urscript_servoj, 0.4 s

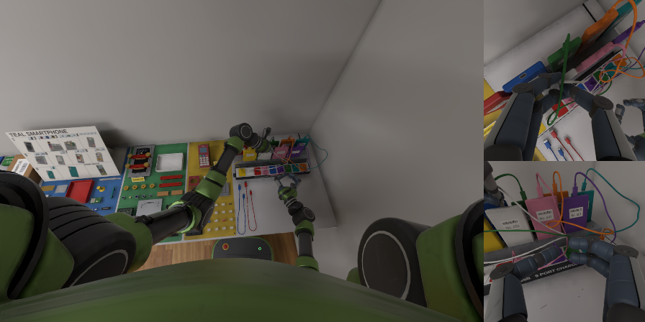R joints 12 -22 84 107 -48 -25, 481 -216 112, 98 -12 -17, -12 -99 0, 13, tips 0 -15 129, 12 14 131, -12 14 131. L joints -23 18 80 48 -80 67, 589 -101 179, 40 -32 -86, -55 -83 5, 0, tips 0 1 142, 12 -10 147, -12 6 142. Torso joints 816. Base. Head 3 62. Camera 97 2 953, 47 2 -88, 5 -100 0
servoj([0.2136, -0.3881, 1.4655, 1.8617, -0.8298, -0.4405]) # right
rq_move(229) # right
set_thumb([0.000, -0.015, 0.129]) # right
set_index([0.012, 0.014, 0.131]) # right
set_middle([-0.012, 0.014, 0.131]) # right
servoj([-0.3993, 0.3089, 1.3892, 0.8413, -1.3885, 1.1735]) # left
rq_move(255) # left
set_thumb([0.000, 0.001, 0.142]) # left
set_index([0.012, -0.010, 0.147]) # left
set_middle([-0.012, 0.006, 0.142]) # left
set_torso([0.816])
set_base([0.000, 0.000, 0.0000])
set_head([0.0486, 1.0798])

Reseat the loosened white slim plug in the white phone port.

servoj([0.2132, -0.3873, 1.4648, 1.8615, -0.8293, -0.4401]) # right
set_middle([-0.012, 0.015, 0.131]) # right
servoj([-0.3983, 0.3095, 1.3786, 0.8429, -1.3824, 1.1654]) # left
set_thumb([0.000, -0.028, 0.119]) # left
set_index([0.012, 0.022, 0.128]) # left
set_middle([-0.012, 0.023, 0.130]) # left
set_head([0.0476, 1.0794])
